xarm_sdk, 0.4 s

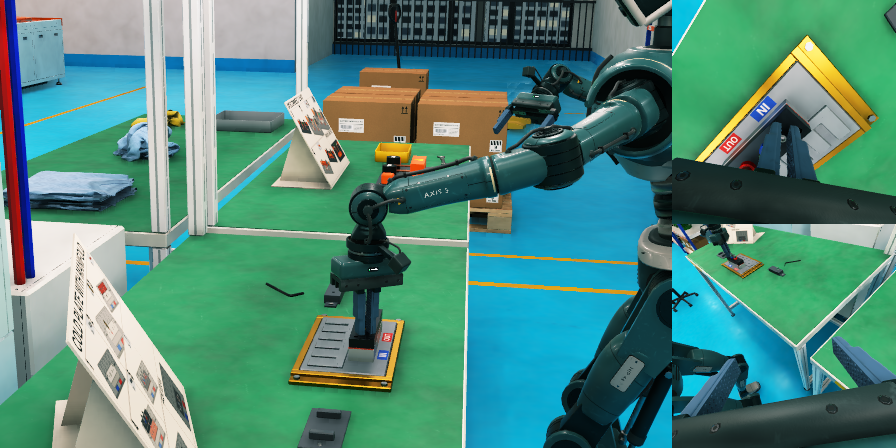R 365 -287 270, 29 77 -57, 94 -35 0, 110. L 412 634 71, 0 0 -100, 71 71 0, 9. Base. Camera -86 1964 626, 37 -89 -26, -92 -39 2
right.set_servo_cartesian([364.9, -287.0, 270.0, -180.0, -55.2, 69.4])
right.set_gripper_position(850)
left.set_servo_cartesian([412.0, 634.1, 71.1, 180.0, 0.1, 135.1])
left.set_gripper_position(68)
base.move(0.0, 0.0, 0.0)

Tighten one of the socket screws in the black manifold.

left.set_servo_cartesian([417.8, 635.3, 71.0, 180.0, 0.2, 78.5])
left.set_gripper_position(0)
base.move(0.0, 0.1, 0.0)
